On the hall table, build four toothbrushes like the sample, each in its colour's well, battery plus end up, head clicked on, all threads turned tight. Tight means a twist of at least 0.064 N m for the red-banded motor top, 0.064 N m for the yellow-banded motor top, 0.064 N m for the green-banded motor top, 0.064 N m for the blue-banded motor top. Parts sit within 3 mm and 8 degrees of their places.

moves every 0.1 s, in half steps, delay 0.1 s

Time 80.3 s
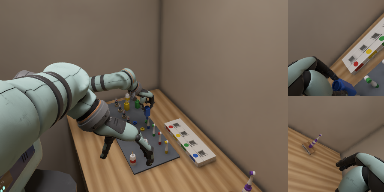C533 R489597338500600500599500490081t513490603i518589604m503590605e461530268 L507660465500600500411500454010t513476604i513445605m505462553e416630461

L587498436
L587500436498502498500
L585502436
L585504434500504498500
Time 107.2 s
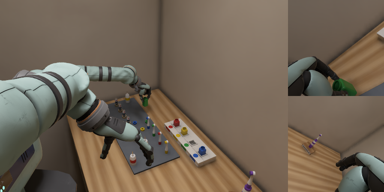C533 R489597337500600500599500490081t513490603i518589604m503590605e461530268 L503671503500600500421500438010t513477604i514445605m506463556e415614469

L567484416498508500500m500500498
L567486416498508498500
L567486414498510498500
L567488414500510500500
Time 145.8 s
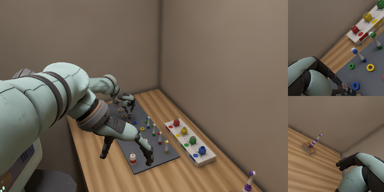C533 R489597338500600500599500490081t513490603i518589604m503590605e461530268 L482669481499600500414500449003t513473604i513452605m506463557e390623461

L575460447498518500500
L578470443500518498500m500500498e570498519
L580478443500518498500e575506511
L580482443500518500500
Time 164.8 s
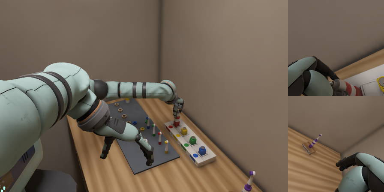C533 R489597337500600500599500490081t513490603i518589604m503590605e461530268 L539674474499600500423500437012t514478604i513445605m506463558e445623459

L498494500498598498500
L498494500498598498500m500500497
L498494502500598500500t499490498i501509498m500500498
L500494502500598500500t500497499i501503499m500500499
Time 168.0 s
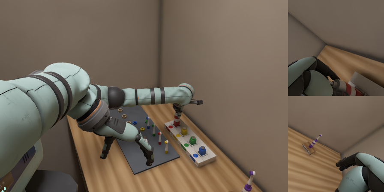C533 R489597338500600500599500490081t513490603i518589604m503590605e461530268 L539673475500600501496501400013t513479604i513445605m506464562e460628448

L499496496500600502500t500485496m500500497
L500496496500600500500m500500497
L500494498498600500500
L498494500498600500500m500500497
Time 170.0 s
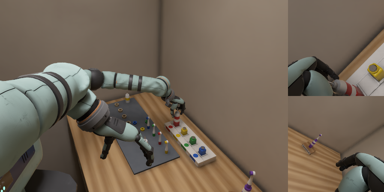C533 R489597337500600500599500490081t513490603i518589604m503590605e461530268 L539674474499600499420499441021t513484604i513438605m506463561e447619460

L498496502502400500500
L496496500502400500500
L496496498500400500500
L497498496500400502500t500495500i500505500
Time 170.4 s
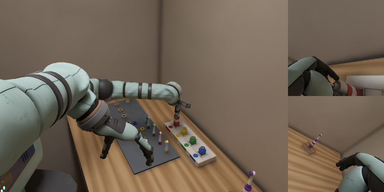C533 R489597338500600500599500490081t513490603i518589604m503590605e461530268 L539673475501600500482500402021t513484604i513438605m506463562e460625449

L497498496500400502500
L495498493500424502500t500495500i500505500
L493498493500464504500t500496500i500505500
L494496497500512502500t500498500i500503500
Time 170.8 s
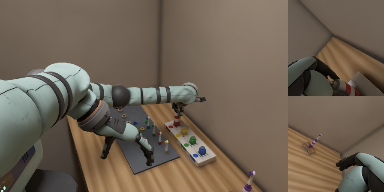C533 R489597337500600500599500490081t513490603i518589604m503590605e461530268 L539673475501600500542500409014t513479605i513442605m506463562e475621436

L494496497500562500500t501496499i501504499e439526553
L494498499500590500500t501490497i502509497m500500498
L494498497500598500500t501486496i502513496m500500497
L499496496500598500500
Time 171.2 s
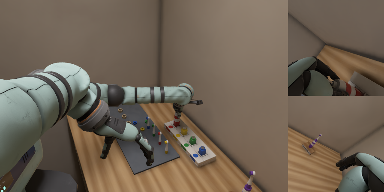C533 R489597338500600500599500490081t513490603i518589604m503590605e461530268 L539674475500600500496500400012t514478604i513444605m506463561e460625449

L500496496500600502500t500487497m500500497
L500496496500600502500
L498494498498600500500m500500497
L496494500498600500500
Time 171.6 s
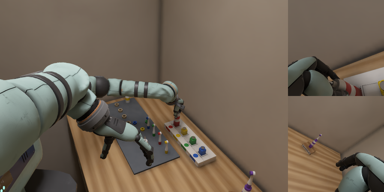C533 R489597337500600500599500490081t513490603i518589604m503590605e461530268 L539674474499600501429500430011t514478604i513444605m506463558e446620460

L498494500498598498500
L500494500498598498500m500500497
L500494502500598500500
L500494502500598500500
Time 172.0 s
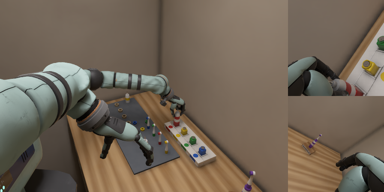C533 R489597338500600500599500490081t513490603i518589604m503590605e461530268 L538674475499600501400499496011t514478604i513444605m506463555e446617462

L500494500498598500500
L499494496498578498500t496488497m500499498
L499494494498538498500
L497494496
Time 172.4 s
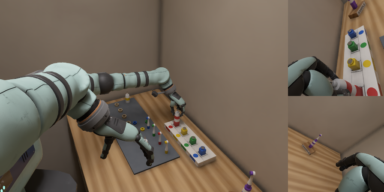C533 R489597338500600500599500490081t513490603i518589604m503590605e461530268 L539674475500600500416500555011t517477604i512444605m506463553e458617455

Lt493488496
hold
hold
Lt500493498i501507498m500500501
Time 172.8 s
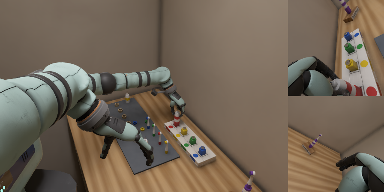C533 R489597338500600500599500490081t513490603i518589604m503590605e461530268 L538674475500600500417500556012t516477604i512444605m506462553e458618455

Lt501504500i499496500m500500502
Lt501504500
Li500496500m500500502
Lt500502500i500498500m500500502
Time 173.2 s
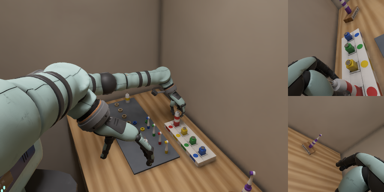C533 R489597338500600500599500490081t513490603i518589604m503590605e461530268 L539674475500600500417500556017t517481604i512441605m506462555e459617455

hold
Lt500499500i500501500m500500502
Lt500494499i501507499
Lt499486498i502514498
Lt499482496i502517496
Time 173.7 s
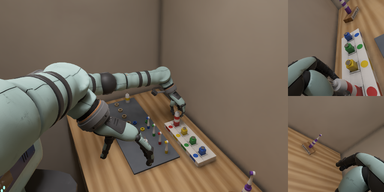C533 R489597338500600500599500490081t513490603i518589604m503590605e461530268 L539674475500600500417500556012t517478604i513444605m506462557e459617455

Lt496485497i503515496
Lt496485496i503515495m500500501
Lt496485496i504516495
Lt496484496
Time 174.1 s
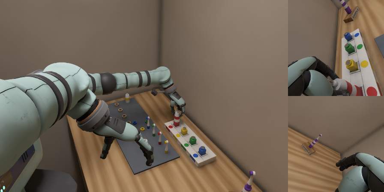C533 R489597338500600500599500490081t513490603i518589604m503590605e461530268 L539674475500600500417500556011t516477604i514444605m506462558e459617455

Lt495483495i504516494
Lt495482495i503517494
Lt495481496
Li500517495
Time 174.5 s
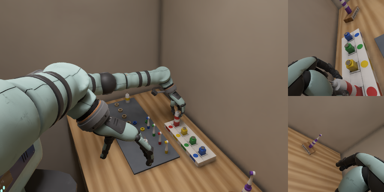C533 R489597337500600500599500490081t513490603i518589604m503590605e461530268 L539674475500600500417499556011t515477605i520446605m506462558e458617455

hold
Lt497486497i499512496
L500498498500502498500t492493498i501505498
Lt487499499i504498500
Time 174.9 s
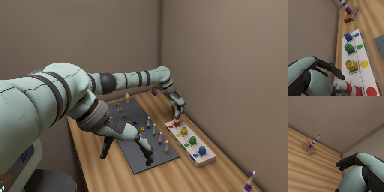C533 R489597337500600500599500490081t513490603i518589604m503590605e461530268 L538673475500600500417500556009t513477606i525449605m506462558e459617454

Lt487500498i503496500
Lt495502498i498494500
Lt506505499i491493500
Lt513505500i487494500
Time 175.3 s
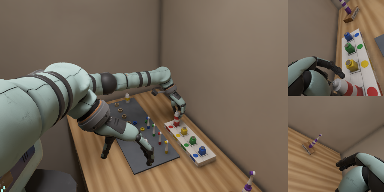C533 R489597338500600500599500490081t513490603i518589604m503590605e461530268 L539674475500600500417500556013t505479604i524443605m506462558e459617454

Lt501500500i499500500
Lt498499500i500500501m500500501
Lt502501500i496499501m500501504
Li493498500
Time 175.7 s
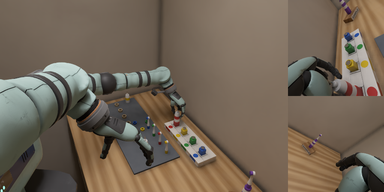C533 R489597337500600500599500490081t513490603i518589604m503590605e461530268 L539674475500600500417500556016t508480604i519440606m506463559e459617454

L498492498t504505500i495497500
L496476498500496500500t501505500i497496500
L494458499500492500500
L490444503500482500500
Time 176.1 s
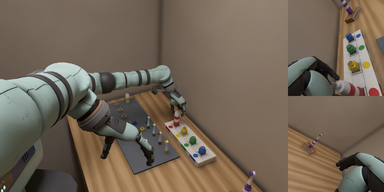C533 R489597338500600500599500490081t513490603i518589604m503590605e461530268 L539669475500600500416500554023t512485604i513436606m506463562e456616457

L482436512500472500500t501501500
L468446526500468500500
L455462537500466500500
L446478544498464500500
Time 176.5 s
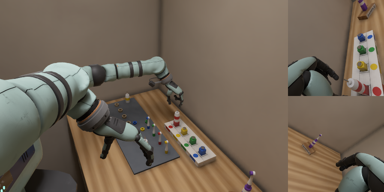C533 R489597338500600500599500490081t513490603i518589604m503590605e461530268 L532659480500600501405499532024t513486604i512436606m506463562e443611465

L443490549498466500500
L443496551500466500500
L443498549500466500500
L441498549500466500500
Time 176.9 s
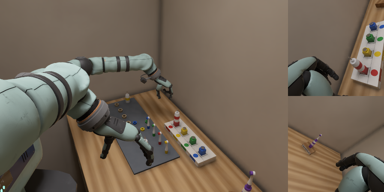C533 R489597338500600500599500490081t513490603i518589604m503590605e461530268 L521658492500600500400500506024t513486604i512436606m506463562e430605470

L441498551502466500500
L443500549500464500500e459466509
L443500549500464500500
L443500551502466500500
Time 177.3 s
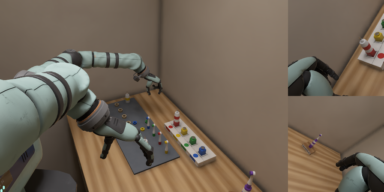C533 R489597338500600500599500490081t513490603i518589604m503590605e461530268 L508659503500600499402500479024t513486604i512436606m506463562e420598472

L441502549502466500500
L441502549500464500500
L443504549500464500500
L443506549500466500500
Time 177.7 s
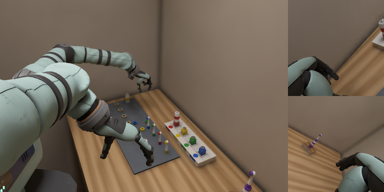C533 R489597338500600500599500490081t513490603i518589604m503590605e461530268 L496660515500600499411500454024t513486604i512436606m506463562e413592473

L443506549500466502500
L443510549502466502500
L443512549502464500500
L444516547500464500500
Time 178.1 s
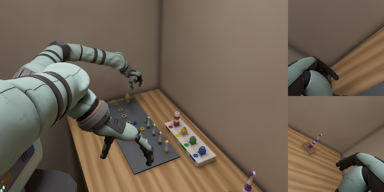C533 R489597338500600500599500490081t513490603i518589604m503590605e461530268 L484663526500600499427500432024t513486604i512436606m506463562e411590473

L446522546500466500500
L455528539502470500500
L466532528502474500500
L480530516502480500500
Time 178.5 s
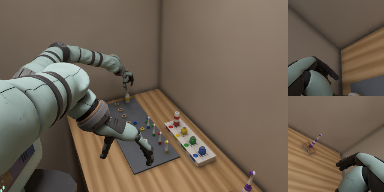C533 R489597338500600500599500490081t513490603i518589604m503590605e461530268 L474670535500600499445500417024t513486604i512436606m506463562e411593473

L489524505502488500500
L494512499
L496500498500498500500
hold
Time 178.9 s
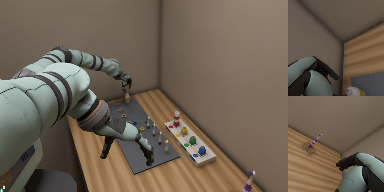C533 R489597338500600500599500490081t513490603i518589604m503590605e461530268 L473674536500600500450500414024t513486604i512436606m506463562e412596473

hold
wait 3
L499494496
hold
hold
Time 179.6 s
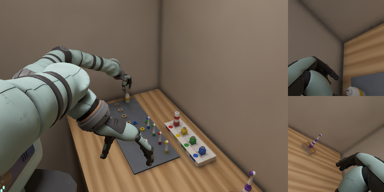C533 R489597338500600500599500490081t513490603i518589604m503590605e461530268 L473674536500600500450500414024t513486604i512436606m506463562e412596473

L496498498
L496512498
L496528500
L496540500
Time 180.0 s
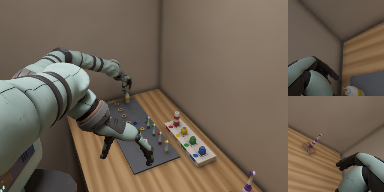C533 R489597337500600500599500490081t513490603i518589604m503590605e461530268 L473677536500600500450500414024t513486604i512436606m506463562e412599472

L498546498t500497500i500504500
L498534498t500495500i501507500
L496518498t500495500
L496506498t500495500i500507500
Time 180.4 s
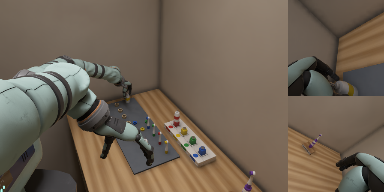C533 R489597338500600500599500490081t513490603i518589604m503590605e461530268 L473686536500600500450500414017t513482605i513441606m506463562e414607471

Lt500496500i500506500
Lt500496500i500506500
Lt500498500i500504499
Lt500492498i501509497m500500499
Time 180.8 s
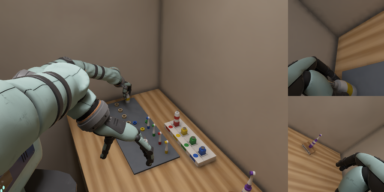C533 R489597337500600500599500490081t513490603i518589604m503590605e461530268 L473686536500600500450500414014t513480605i513445606m506463562e414607471

Lt501487496i502513495m500500497
L499492496t501486496i502513496
L499474496500498500500t501485496i502514496m500500497
L501454494500494500500m500500497
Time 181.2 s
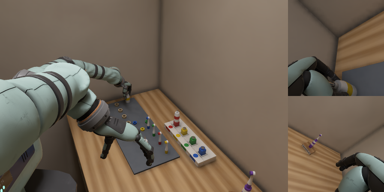C533 R489597338500600500599500490081t513490603i518589604m503590605e461530268 L473684536500600500450500413012t513479604i513446605m506463559e413605471

L510432483500490500500e501430510
L524418471500484500500m500500497
L538422452500482500500
L550430440500480502500
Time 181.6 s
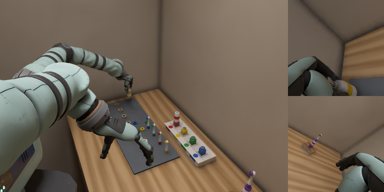C533 R489597338500600500599500490081t513490603i518589604m503590605e461530268 L478669531500600500460500408012t513479604i513446606m506463556e415588473

L559442433498480502500m500500498
L564452427498480500500
L566460426500480500500
L566466426500480500500m500499499
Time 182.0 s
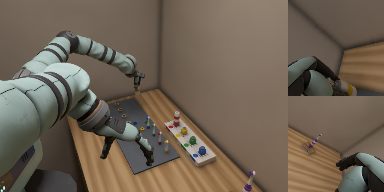C533 R489597337500600500599500490081t513490603i518589604m503590605e461530268 L493659516499600500474500403012t513479604i513446606m506463554e424579472

L566472424500480500500
L566478424498480500500
L568480422498480500500
L570482422500480500500
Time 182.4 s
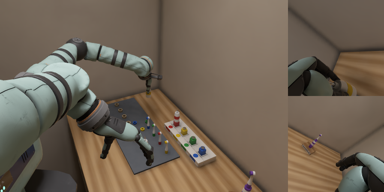C533 R489597338500600500599500490081t513490603i518589604m503590605e461530268 L508655499499600499490499401013t513479604i513446606m506462553e433591471

L570484422500480500500
L571486420500482500500
L571488420500482498500
L570490422500480498500
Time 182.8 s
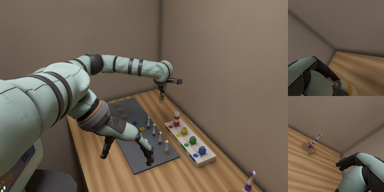C533 R489597338500600500599500490081t513490603i518589604m503590605e461530268 L524653482500600499505499400013t513479604i513446606m506462553e450603464

L568492422500480500500
L568496422502480500500
L564512425502480500500
L557530433500482500500
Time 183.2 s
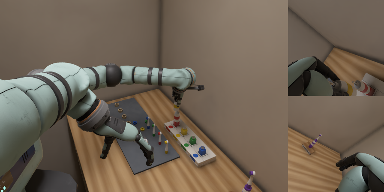C533 R489597337500600500599500490081t513490603i518589604m503590605e461530268 L539654465499600500520500402013t513479604i513446606m506462553e470609450

L538550452500484498500
L517564474500484498500
L503558490500488498500
L498540498500494498500
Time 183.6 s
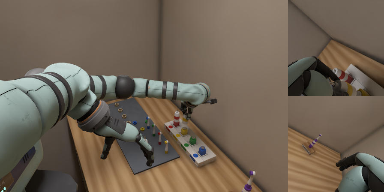C533 R489597337500600500599500490081t513490603i518589604m503590605e461530268 L546666459499600499532500405013t513479604i513446606m506462553e478614437

L496518500
L496502498
hold
hold
L496500500
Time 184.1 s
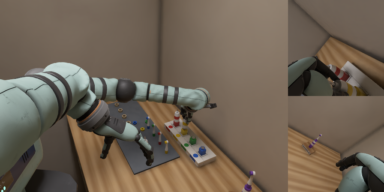C533 R489597337500600500599500490081t513490603i518589604m503590605e461530268 L546669459500600499532500405013t513479604i513446606m506462553e479615436

L496506503
L498508502
L498508498
L496506498
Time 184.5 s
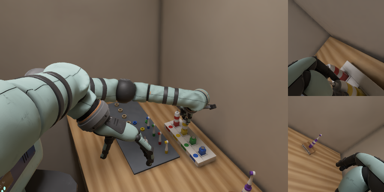C533 R489597338500600500599500490081t513490603i518589604m503590605e461530268 L546671459500600499532500405013t513479604i513446606m506462553e479615435

L496504498
L496500498
hold
hold
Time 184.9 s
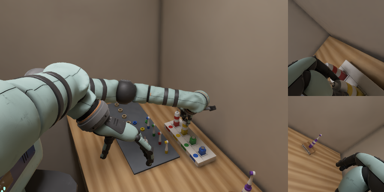C533 R489597337500600500599500490081t513490603i518589604m503590605e461530268 L546673459500600500532500405013t513479604i513446606m506462553e479616435

hold
L498498498500542500500
L498498498500582500500
L496498498500596500500
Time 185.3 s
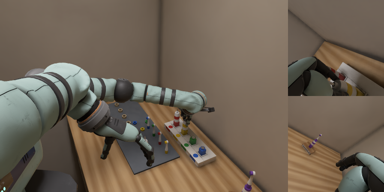C533 R489597337500600500599500490081t513490603i518589604m503590605e461530268 L546673459499600500503500400013t513479604i513446606m506462553e472616443

L496498498498598500500
L496498498498600500500
L499498496498600500500
L499498496498600500500e452468542
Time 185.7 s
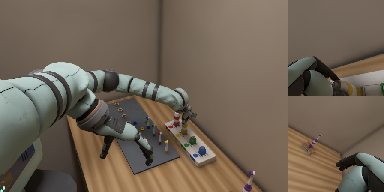C533 R489597338500600500599500490081t513490603i518589604m503590605e461530268 L546673459499600499434499424013t513479604i513446606m506462553e459612457

L499498496498600498500
L496498498498598498500
L496498498498596498500
L498496500498592498500
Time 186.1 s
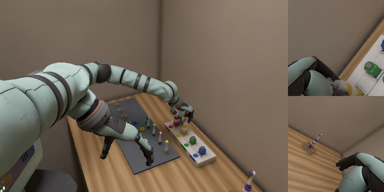C533 R489597337500600500599500490081t513490603i518589604m503590605e461530268 L546673458498600499401498488013t513479604i513446606m506462553e453607462

L500496502500590500500t499487497i502513496
L498498500500592500500t500494499i501506499
L498498498498594498500t500501500i500499500
L497496496498570498500i500499500
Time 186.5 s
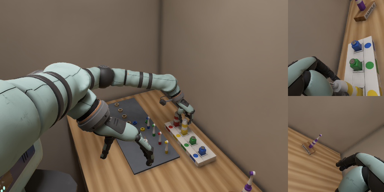C533 R489597337500600500599500490081t513490603i518589604m503590605e461530268 L546673459499600500416499555014t514480604i513445606m506462553e460614456

Lt500502500i500499500
L498496500502476500500t499502500i500498500
L498496500502430500500t499504500i500496500
L496496500502412500500t499505500i500493499m500501504
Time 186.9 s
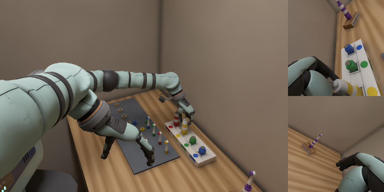C533 R489597338500600500599500490081t513490603i518589604m503590605e461530268 L546673459498600500410498544018t513483604i512443606m506462553e457613458

L495494495500410498500t499502500m500500505
L497496494500412498500i500497500m499500505
L499496496498412500500t500499500m499500505
L502496498500408500500t500499500
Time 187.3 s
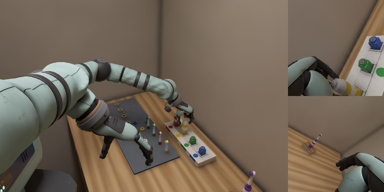C533 R489597337500600500599500490081t513490603i518589604m503590605e461530268 L545673458498600499402498478022t513485604i512437605m505463559e453606462

L500496500502404500500m500500502
L498494502502402498500m500500501
L496494501502400500500m500500501
L496496500502400500500
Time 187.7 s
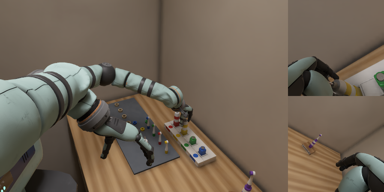C533 R489597338500600500599500490081t513490603i518589604m503590605e461530268 L546673459499600499442499419022t513484604i513437606m505463561e460611456

L498496498502400502500m500500501
L498496498502400502500t500496500i500506500
L496498498502400502500t500495500
L494498497502416502500t500495500i500507500
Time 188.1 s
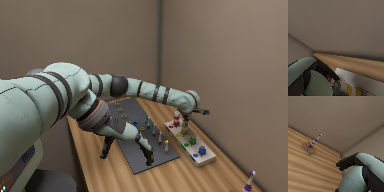C533 R489597337500600500599500490081t513490603i518589604m503590605e461530268 L546673459500600499513499401017t513482604i513441606m505463562e475615441

L493498495500456502500t500496500i500507500
L493496495500502502500t500496500i500507500
L494496497500552500500i501505498e463498550
L496498500500584500500t501491498i502510497m500500498
